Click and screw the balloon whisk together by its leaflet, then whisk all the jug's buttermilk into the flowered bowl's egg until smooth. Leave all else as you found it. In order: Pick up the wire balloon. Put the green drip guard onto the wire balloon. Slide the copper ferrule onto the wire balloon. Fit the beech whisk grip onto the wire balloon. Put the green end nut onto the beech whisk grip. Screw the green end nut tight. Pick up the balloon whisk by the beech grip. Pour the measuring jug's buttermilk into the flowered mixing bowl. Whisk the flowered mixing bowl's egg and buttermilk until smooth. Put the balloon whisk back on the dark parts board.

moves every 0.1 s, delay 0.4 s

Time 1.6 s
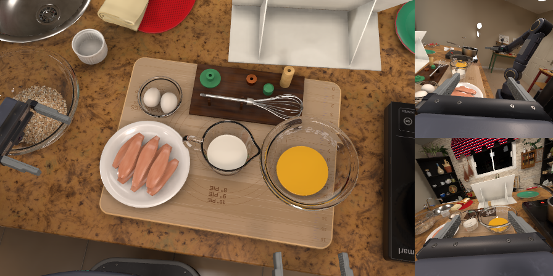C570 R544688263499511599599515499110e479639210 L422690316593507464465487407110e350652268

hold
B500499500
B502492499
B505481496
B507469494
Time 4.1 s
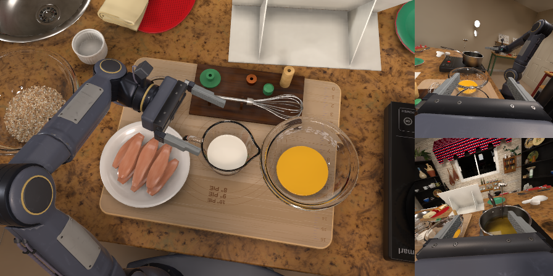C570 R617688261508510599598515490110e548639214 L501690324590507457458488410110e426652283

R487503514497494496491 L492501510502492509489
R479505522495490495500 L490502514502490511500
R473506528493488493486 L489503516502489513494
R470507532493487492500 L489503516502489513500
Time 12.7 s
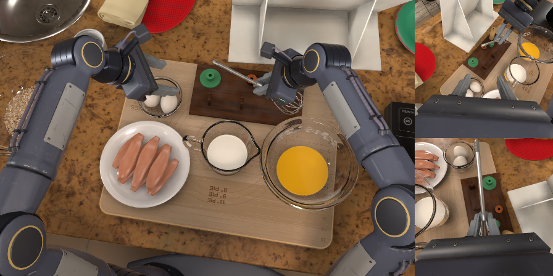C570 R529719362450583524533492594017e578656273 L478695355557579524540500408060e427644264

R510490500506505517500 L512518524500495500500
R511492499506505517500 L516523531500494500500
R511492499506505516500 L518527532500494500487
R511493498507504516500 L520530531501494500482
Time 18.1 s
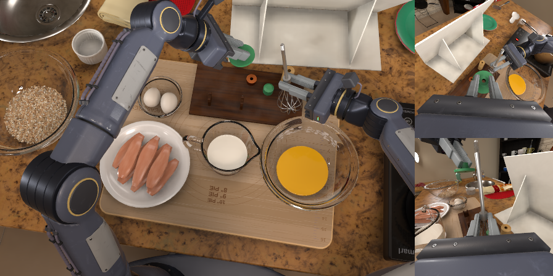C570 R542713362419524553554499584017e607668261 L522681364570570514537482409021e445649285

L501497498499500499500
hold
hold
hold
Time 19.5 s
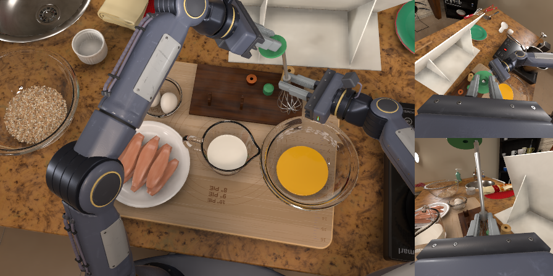C570 R542713362419524553554499584017e607668261 L535675365574566512534479408021e454652291

hold
L499500499
hold
hold
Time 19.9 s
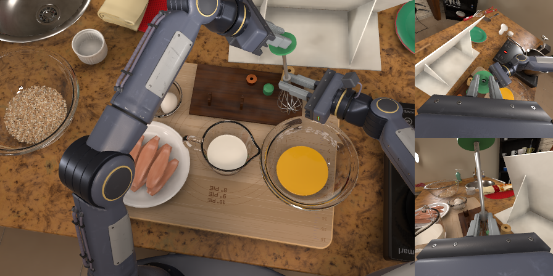C570 R542713362419524553554499584017e607668261 L538677366574566512534478408021e455653292

L500501499497501501500
L501502500495502502500
L501504500497501502500
L501505499
L501506498
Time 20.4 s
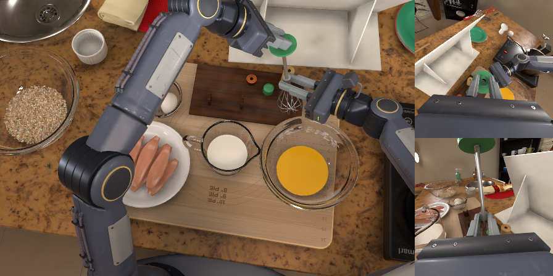C570 R542713362419524553554499584017e607668261 L538677366574567510533477409021e456653293

L501507498
L501505498
hold
hold
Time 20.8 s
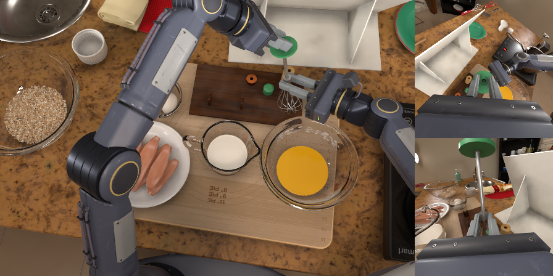C570 R542713362419524553555499584017e607668261 L539680366573568508533475409021e457655294

L501508497502500498500
L503519495504499497500
L505531493
L508540492
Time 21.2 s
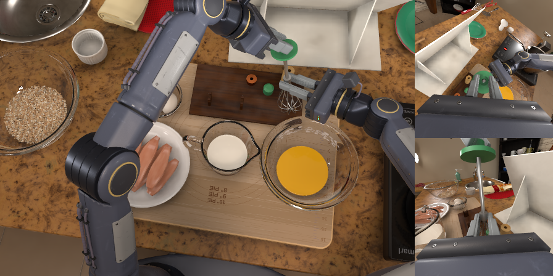C570 R542713362419524553555499584017e607668261 L539681366573568508533476409021e457654294

L509538494e496504505
L507532494
L505523495
L503515496501500500500
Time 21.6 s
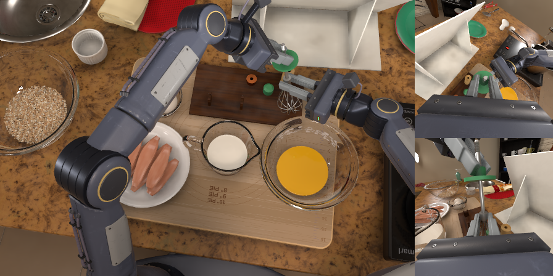C570 R542713362419524553554499584017e607668261 L542696363574566511533478408021e454653292

L503510497
L503512496
L503513497
hold
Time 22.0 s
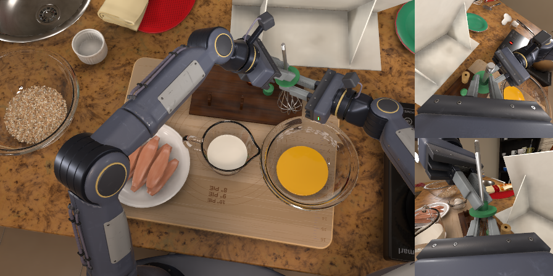C570 R542713362419524553555499584017e607668261 L544704362575565512534479408021e453654294

hold
L502507497
L501502498
L500500498
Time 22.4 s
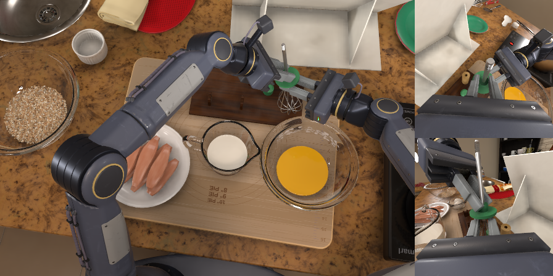C570 R542713362419525553555499584017e607668261 L544705362575564513534479408021e452654294

L500498498
hold
hold
hold
L500499498499500500519
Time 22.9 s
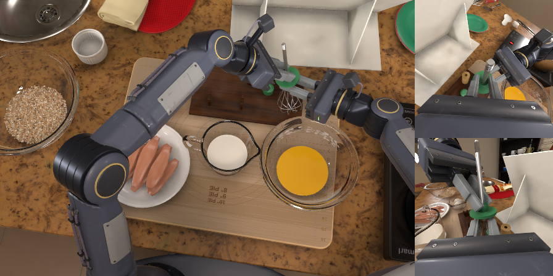C570 R542713362419524553554500584017e607668261 L544704362574566512533479408021e453654293

hold
hold
L499499499
hold
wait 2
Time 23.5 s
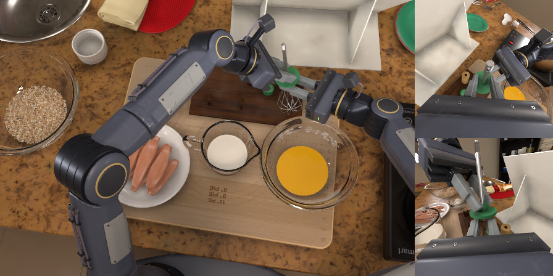C570 R542713362419525553554499584017e607668261 L545704362574566512533478408040e453654293

hold
L491499496
L482499494
L472500495501501501500
L467506500503502504500
L474516514505503507500
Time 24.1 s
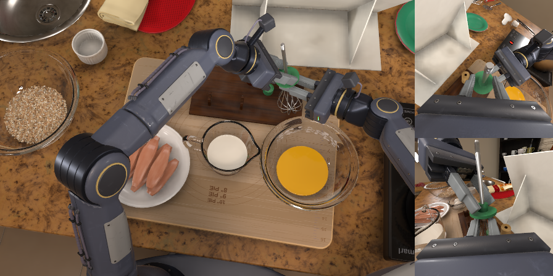C570 R542713362419525553554499584017e607668261 L543705361574566511534478408040e452653293

R500498499 L484525528507504510500
R503492498501499499500 L491530534508504512500
R507486497503499496500 L493531532508504511500
R515487494505498492500 L495533521506503508500
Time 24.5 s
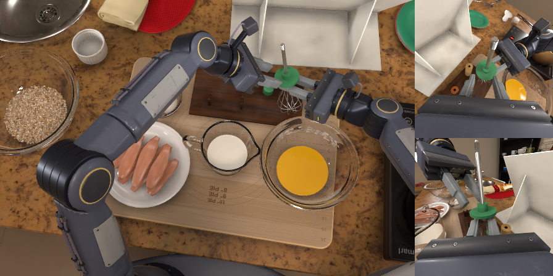C570 R542713362419525553554499584017e607668261 L531708363571569513532484407040e447652291

R522493492506496488500 L496533511503501504500
R526497492507496487500 L497526505
R527497493508496487500 L498518501
R526498492508495487500 L500508499
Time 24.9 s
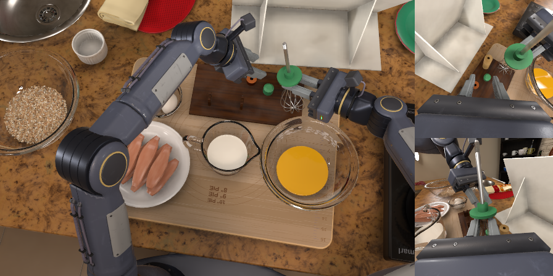C570 R545710362419527553553494584017e605665258 L529720376561578516528497404040e454659300

R526498492507496487500
R521499494505497489500
R514499495504498493500
R506499498502499497500
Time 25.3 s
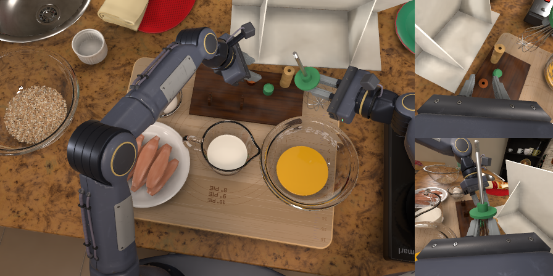C570 R556708359422536551545475586017e604662253 L528730378559579517528499404040e455662303

R501499499
hold
hold
L498506499
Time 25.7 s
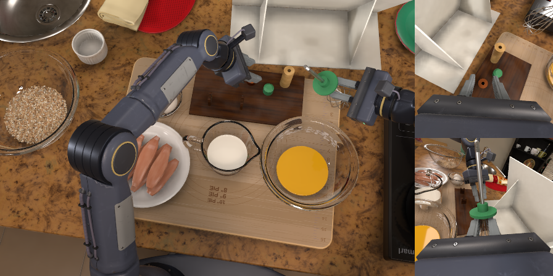C570 R565709356426543551537463585017e603661251 L528731378559579517528499404040e455662303

L498513498501500501500
L499517498
L499516499
L498514500
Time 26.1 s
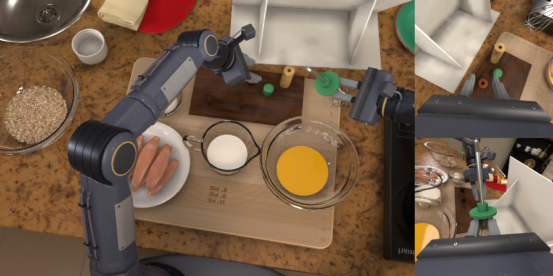C570 R565708356426544551537463585017e603661251 L528732378559579517528500404040e454662303

L499510499
L499505499
L499501499
hold
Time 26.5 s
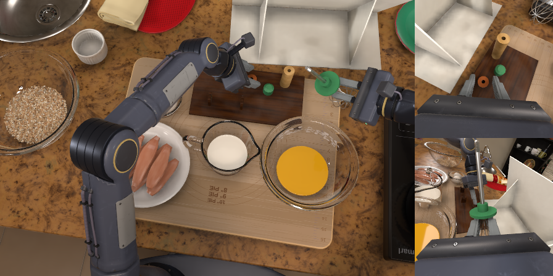C570 R565709356426544551537463585017e603661251 L528739378559579517528500404040e455664305

L499499499500500500460
L499499499
hold
hold
hold
